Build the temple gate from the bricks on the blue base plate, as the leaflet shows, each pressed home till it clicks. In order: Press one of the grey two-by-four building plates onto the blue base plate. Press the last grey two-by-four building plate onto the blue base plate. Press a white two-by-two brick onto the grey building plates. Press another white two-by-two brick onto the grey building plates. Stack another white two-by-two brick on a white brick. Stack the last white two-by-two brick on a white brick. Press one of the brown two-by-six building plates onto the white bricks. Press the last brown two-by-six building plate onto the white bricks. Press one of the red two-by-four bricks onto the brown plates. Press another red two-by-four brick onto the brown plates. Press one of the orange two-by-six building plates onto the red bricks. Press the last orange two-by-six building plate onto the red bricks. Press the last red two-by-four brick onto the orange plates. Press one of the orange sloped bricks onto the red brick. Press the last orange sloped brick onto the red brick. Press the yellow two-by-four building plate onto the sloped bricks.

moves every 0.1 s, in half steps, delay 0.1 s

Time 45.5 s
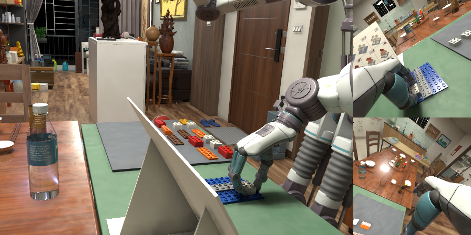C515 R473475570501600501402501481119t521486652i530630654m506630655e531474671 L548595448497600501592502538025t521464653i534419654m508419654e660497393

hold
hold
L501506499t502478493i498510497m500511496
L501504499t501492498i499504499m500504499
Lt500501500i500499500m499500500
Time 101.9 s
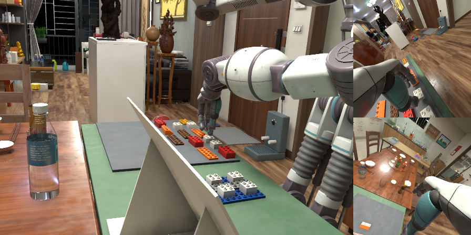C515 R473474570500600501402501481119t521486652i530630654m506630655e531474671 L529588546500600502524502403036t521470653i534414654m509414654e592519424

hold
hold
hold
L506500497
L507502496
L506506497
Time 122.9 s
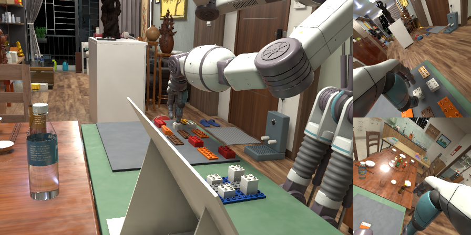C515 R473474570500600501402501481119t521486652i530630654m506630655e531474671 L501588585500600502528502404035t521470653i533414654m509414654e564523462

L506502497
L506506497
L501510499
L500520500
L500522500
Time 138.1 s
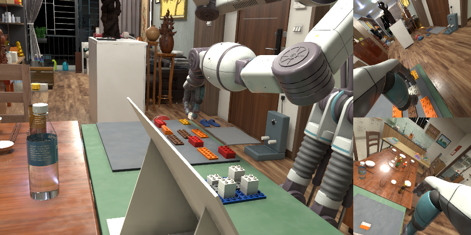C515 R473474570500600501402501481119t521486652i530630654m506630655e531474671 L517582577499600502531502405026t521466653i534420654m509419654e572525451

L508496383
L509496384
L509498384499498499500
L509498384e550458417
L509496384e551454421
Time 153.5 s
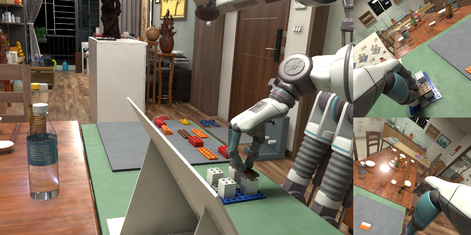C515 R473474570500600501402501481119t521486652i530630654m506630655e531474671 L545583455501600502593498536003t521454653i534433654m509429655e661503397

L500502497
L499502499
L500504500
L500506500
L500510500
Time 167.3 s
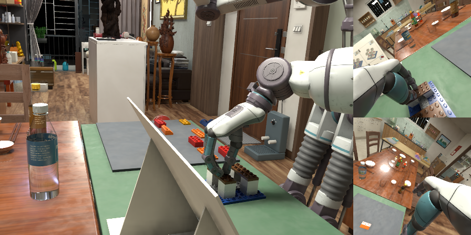C515 R473474570500600501402501481119t521486652i530630654m506630655e531474671 L530585449501600501594499535003t520454653i533432654m509429655e654513402

L503520500e499502499
L503506500e500498497
L501502501e500498500
L501502501500500500500
hold
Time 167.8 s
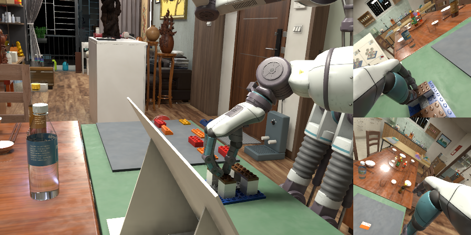C515 R473475569501600501402501481119t521486652i530630654m506630655e531474671 L530585449501600501594498535003t520454653i533432654m509429655e654512401

hold
hold
hold
Lt502486495
L500500500t502493497i500500499m500501498
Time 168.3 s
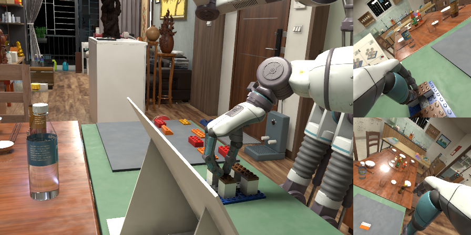C515 R473474570500600501402500481119t521486652i530630654m506630655e531474671 L530585449501600501594499535003t521453653i533432654m509429655e654512401

Lt501507499i501490500m500492499
L500498500t501517500i501483501m500488499
Lt500518501i500484501m500487501
L501496499i500491500
L500490500t500504500
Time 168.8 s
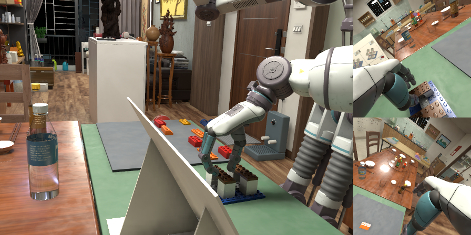C515 R473474570500600501402500481119t521486652i530630654m506630655e531474671 L530584449501600501594499535033t521468653i534415655m509416654e654511401

L501482504m500499500
L505476528
L511474554
L515482584500502500500
L518494603499502501500
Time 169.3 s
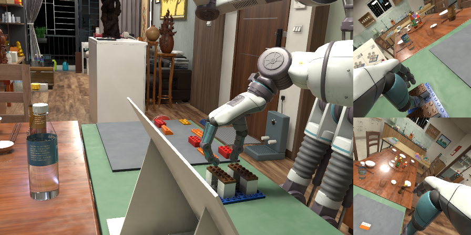C515 R473474569500600501402501481119t521486652i530630654m506630655e531474671 L531579456501600501594499535036t521470653i534414654m509414655e653512402

L520504615499502501500e481566549
L522508616499504501500
L520508615
L522508616500504500500
L522508613e478564569
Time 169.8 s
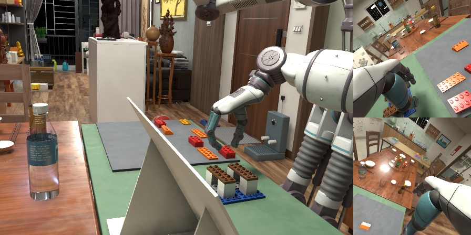C515 R473474570500600501402501481119t521486652i530630654m506630655e531474671 L537580486499600500595501533036t521470653i534414654m509414655e649529415

L521510609499504501500e478560569
L518514598e483552565
L516522585e488544559
L510526558e495530544
L508534537
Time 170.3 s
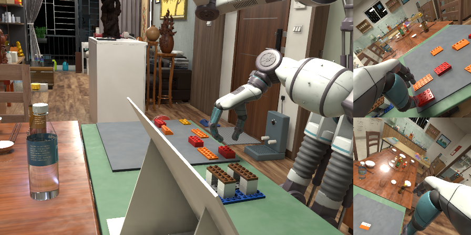C515 R473474570500600501402500481119t521486652i530630654m506630655e531474671 L541583511498600499595502531036t521470653i534414654m509414655e644544432

L506530517
L501518504
L499508499
hold
hold
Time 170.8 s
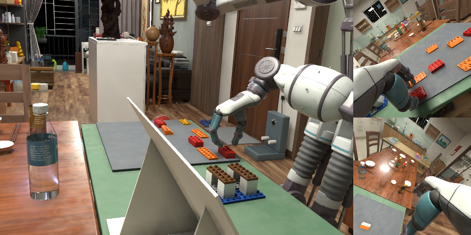C515 R473474570500600501402500481119t521486652i530630654m506630655e531474671 L542588514498600499595502530036t521470653i534414654m509414655e645547437

hold
L504502496500502500500
L507504493
L506506494
L501510499
L500518500
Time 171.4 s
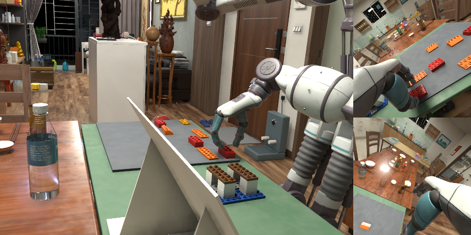C515 R473474570500600501402501481119t521486652i530630654m506630655e531474671 L543589513498600499595502530036t521470653i534414654m509414655e646546435

L501522501
L500522500
L500516500
L500510500
L500506500
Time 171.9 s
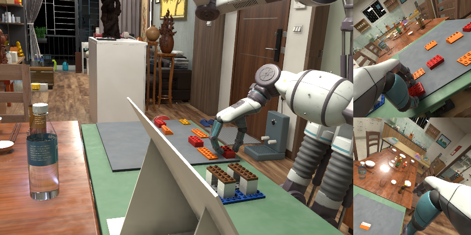C515 R473474570500600501402501481119t521486652i530630654m506630655e531474671 L543594514499600499596502530036t521470653i534414654m509414655e647546436

hold
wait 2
Lt500497500i500503500m500504500
Lt500495500i500504500m500506500
Li500504500
Lt500496500i500504500m500506500
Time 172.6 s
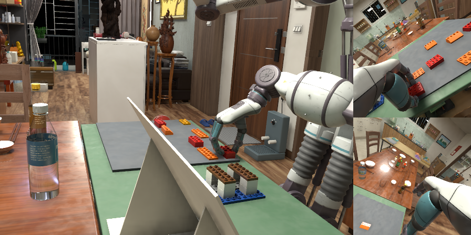C515 R473474570500600501402501481119t521486652i530630654m506630655e531474671 L543594514498600500596502530031t521468653i534416654m509417655e648546436

Lt500501500i500505500m500500499
Lt500494498i500502499m500504498
Lt501482495i499506498m499508496
Lt503471491i498510496m499513495
L500494500t503470490i498513496m499514494
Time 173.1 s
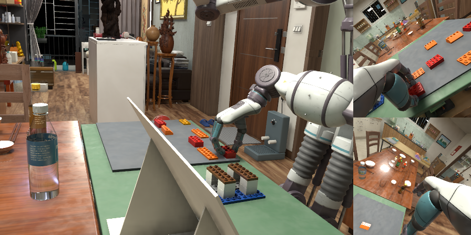C515 R473474570500600501402501481119t521486652i530630654m506630655e531474671 L543594513499600500596502530027t522467653i534419654m509419654e648546436

L500484500t503472491m499515494
L500468500e490494490
L501454499e487492487
L499448484500508500500e489480469
L497452466500522500500
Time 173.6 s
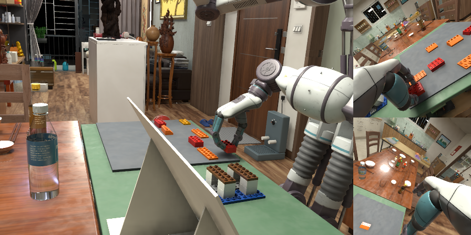C515 R473474570500600501402500481119t521486652i530630654m506630655e531474671 L543588513498600499595502530026t522465653i533419654m509420654e646545435

L495460443500538500500
L495470429500548500500
L495480421501554499500
L495488421501556499500
L493490419501556499500
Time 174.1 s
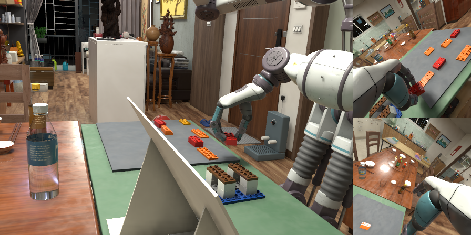C515 R473474569500600501402501481119t521486652i530630654m506630655e531474671 L542579499498600499600502496026t522465653i533419654m509420654e646526412

L493492419503556500500
L493492419504556499500
L495492418504556499500
L493492419503554497500
L492494424501550499500
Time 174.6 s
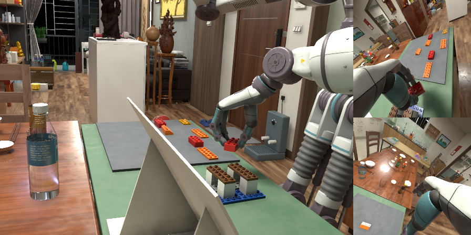C515 R473474570500600501402501481119t521486652i530630654m506630655e531474671 L541577479499600500586501448026t522465653i533419654m509420654e646494391

L492494429501546499500e483434477
L493496433501544499500e485452484
L493496433501544499500
L495504435501544499500
L492508432501540499500
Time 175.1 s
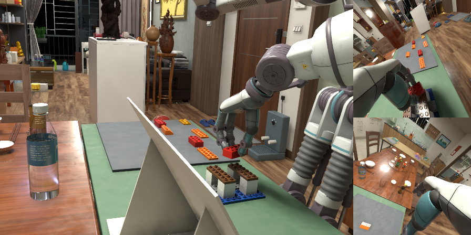C515 R473474570500600501402501481119t521486652i530630654m506630655e531474671 L539576461499600501557501418026t522465653i533419654m509420654e643479386

L495518443501530499500
L497528463501518499500
L499528484t502472491m500514495
L499522496
hold
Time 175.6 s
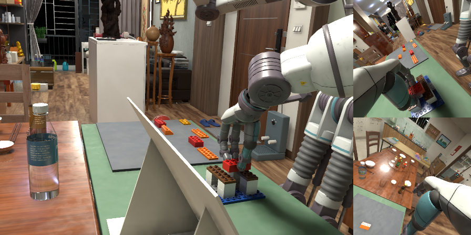C515 R473474569500600501402501481119t521486652i530630654m506630655e531474671 L538580450500600503537503407026t522465653i533419654m509420654e640482387

L501504499
hold
hold
hold
L499500504499502501500
L499502507499504504500
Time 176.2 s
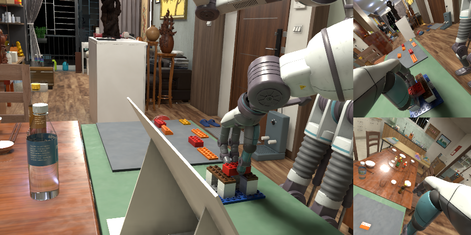C515 R473474570500600501402501481119t521486652i530630654m506630655e531474671 L538582449500600502537502407026t522465653i534419654m510419654e640482387

hold
L499502501501500501500
L500502500
L500504500
L500504500
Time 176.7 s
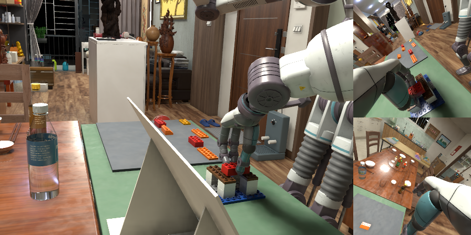C515 R473474570500600501402501481119t521486652i530630654m506630655e531474671 L538582450498600502536503407026t522465653i534419654m510419654e640483387

L500504500
L500508500
L500510500
L500514500
L500518500
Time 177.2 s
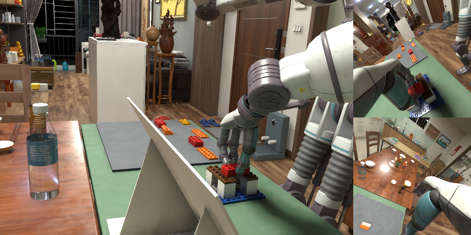C515 R473474570500600501402500481119t521486652i530630654m506630655e531474671 L538583450498600502536503407026t522465653i534419654m510419654e640483387

L500520500
L500518500
hold
hold
L500512500
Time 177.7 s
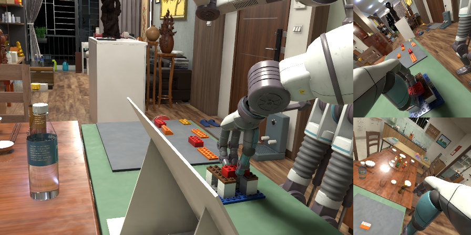C515 R473474570500600501402501481119t521486652i530630654m506630655e531474671 L538584450498600502536503407025t522465653i534419654m510420654e640484388

L500504500
L500504500
hold
hold
hold
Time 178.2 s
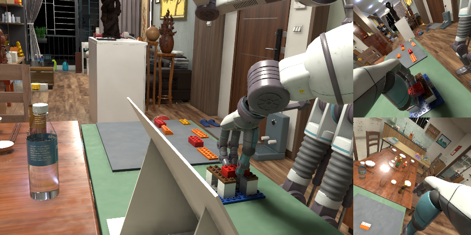C515 R473474570500600501402501481119t521486652i530630654m506630655e531474671 L538584450498600502536503407026t522465653i534419654m510420654e640484388

L500504500t502479494i499510498m499511496
L500502500t501493499i500503500m500504499
Lt500501500i500499500m500499500
L500500500
L500492500
L500480500t500500499i500499500m500499500
L499464504t500502500i500497500m500497500
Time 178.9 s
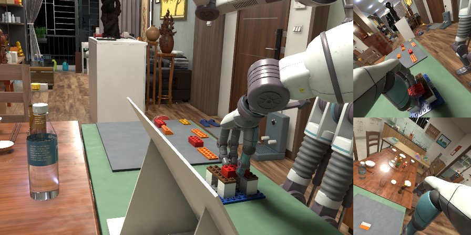C515 R473474570500600501402501481119t521486652i530630654m506630655e531474671 L538583450498600502536503407030t522468653i534417654m510418655e640483388

L499456513t500507500i500493500m500492500
L491462540t500510501i500490500m500490500
L485476568t500511501i500488501m499489500e472510505
L480494593t500511500i500488500m499489500
L474502604500502500500t500509500i500490500m499491500
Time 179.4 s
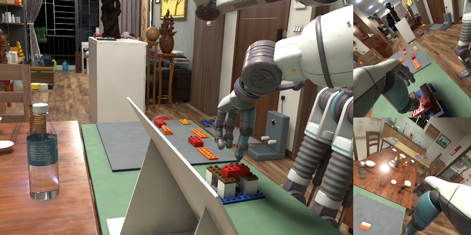C515 R473474570500600501402501481119t521486652i530630654m506630655e531474671 L536574460498600502536502407053t522478653i534404655m509405655e638482387

L474510613t500506500i500495500m500494500
L474510613
L475510612500500500500
L475510612e435550539
L475510612
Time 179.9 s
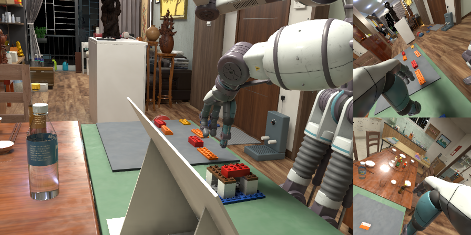C515 R473474570500600501402501481119t521486652i530630654m506630655e531474671 L529576489499600502535502406068t521486653i534398655m509398655e624496395

L474510613
L474512613500500500500
L474510610
L477510607
L478512603500502500500
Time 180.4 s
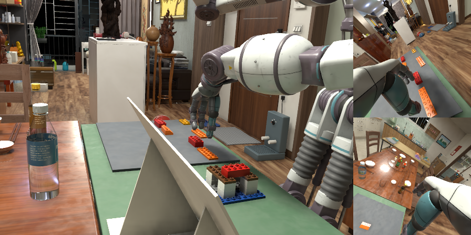C515 R473474570500600501402501481119t521486652i530630654m506630655e531474671 L522579518499600501535502406068t521486653i534398655m509398655e606509408

L481518592
L483524573
L488530551501500501500
L494532528e489516523
L499526510
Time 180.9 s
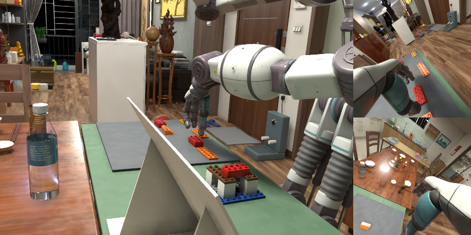C515 R473474570500600501402501481119t521486652i530630654m506630655e531474671 L518585537500600501534501406068t521486653i534398655m509398655e594520423

L499516501
hold
hold
hold
L506502497
L507504496
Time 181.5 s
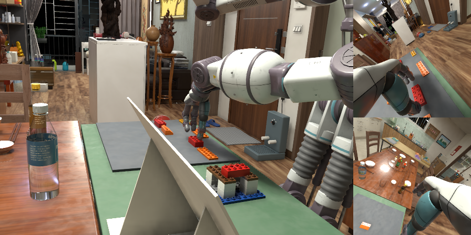C515 R473474570500600501402501481119t521486652i530630654m506630655e531474671 L518588538500600502534502406068t521486653i534398655m509398655e594521424

L507506496
L501510499
L500518500
L499522501
L500520500
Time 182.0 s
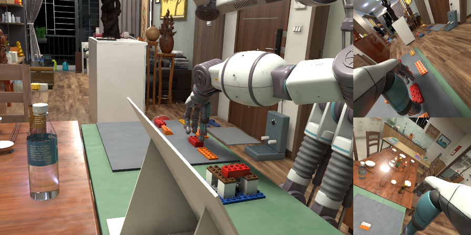C515 R473474570500600501402501481119t521486652i530630654m506630655e531474671 L519590538500600502534502406068t521486653i534398655m509398655e595521424

L500516500
L501510499
L500506500
hold
hold
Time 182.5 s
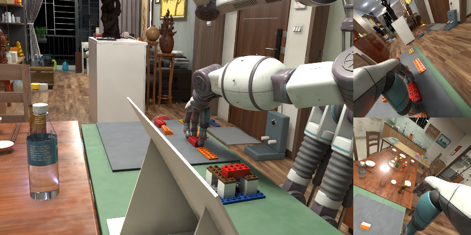C515 R473474570500600501402501481119t521486652i530630654m506630655e531474671 L519594537499600502534502406068t521486653i534398655m509398655e596523425

hold
Lt500495500i500503500m500504500
Lt500493500i500505500m500505500
Li500505500m500505500
Lt500501500i500505500m500501500
Lt500490499m500505499
Lt501477497i499509499m500510498
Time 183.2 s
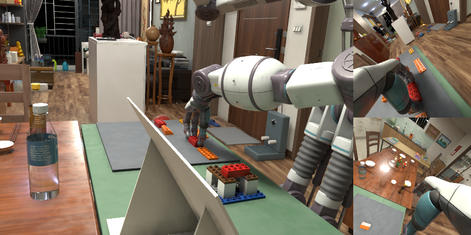C515 R473474570500600501402501481119t521486652i530630654m506630655e531474671 L519594538499600502534502406061t522483654i534402655m509401655e596523425

Lt502467493i498513498m499514496
Li498514498
L500494500t503469493i499517497m499517496
L500484500
L501468499
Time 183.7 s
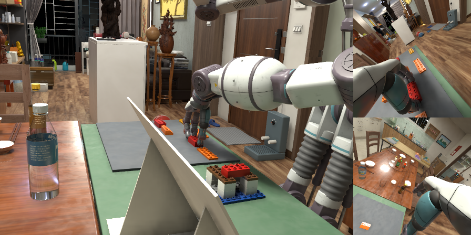C515 R473474570500600501402501481119t521486652i530630654m506630655e531474671 L519594538500600502534502406057t521480653i533402655m508402654e596523425

L501452496
L504446479500492500500
L510452453500478500500
L517466429500462500500
L518474415500450500500
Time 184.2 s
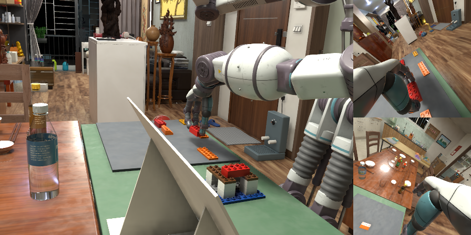C515 R473474570500600501402501481119t521486652i530630654m506630655e531474671 L519583533499600502541502409057t522481653i534403655m509403654e599519419

L520482410500444500500
L520488410500442500500
L520490410500442500500
L519488411500442500500
L519488411499442501500
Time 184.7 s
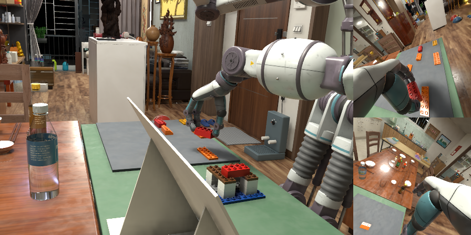C515 R473474570500600501402501481119t521486652i530630654m506630655e531474671 L524578510499600502579502438057t522481653i534403655m509403654e621516408

L520488410497442500500e568486478
L520488410497442500500
L518488410499442501500
L520492410500442500500
L520490410499442499500
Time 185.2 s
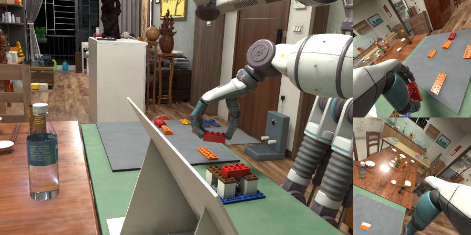C515 R473474570500600501402501481119t521486652i530630654m506630655e531474671 L529574487498600501599502486057t522481653i534403655m509403654e639512402

L519492411497444500500
L519496414497448500500e531488492
L517508424499458499500e524486490
L512522441499474499500e520490494
L506534463497486500500e513500501
